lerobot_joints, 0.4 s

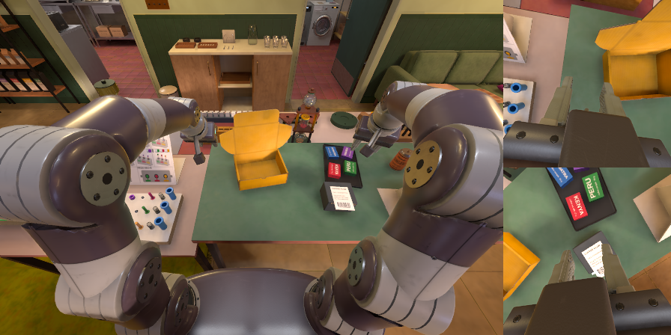R joints 21 4 7 97 -3 49 7, 457 -355 273, 33 -17 -93, -45 -89 0, 40. L joints -6 6 1 110 -3 30 7, 506 147 256, 53 -2 -85, -3 -100 1, 40. Torso joints 578. Base. Head 0 49. Camera 19 -3 679, 66 0 -75, 0 -100 0
{"right_j1.pos": 21.4, "right_j2.pos": 4.4, "right_j3.pos": 7.4, "right_j4.pos": 96.9, "right_j5.pos": -2.7, "right_j6.pos": 49.5, "right_j7.pos": 6.7, "right_grip.pos": 43, "left_j1.pos": -5.9, "left_j2.pos": 6.2, "left_j3.pos": 1.2, "left_j4.pos": 110.0, "left_j5.pos": -3.2, "left_j6.pos": 30.5, "left_j7.pos": 6.6, "left_grip.pos": 43, "t1.pos": 578.3, "forward.pos": 0.0, "left.pos": 0.0, "turn_left.pos": 0.0, "pan.pos": 0.0, "tilt.pos": 48.7}

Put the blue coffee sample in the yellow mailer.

{"right_j1.pos": 21.1, "right_j2.pos": 4.0, "right_j3.pos": 7.4, "right_j4.pos": 97.2, "right_j5.pos": -2.9, "right_j6.pos": 49.5, "right_j7.pos": 7.1, "right_grip.pos": 43, "left_j1.pos": -5.6, "left_j2.pos": 6.0, "left_j3.pos": 1.2, "left_j4.pos": 110.3, "left_j5.pos": -2.8, "left_j6.pos": 30.4, "left_j7.pos": 6.0, "left_grip.pos": 43, "t1.pos": 578.3, "forward.pos": 50.5, "left.pos": -85.9, "turn_left.pos": 8.4, "pan.pos": 0.0, "tilt.pos": 48.7}
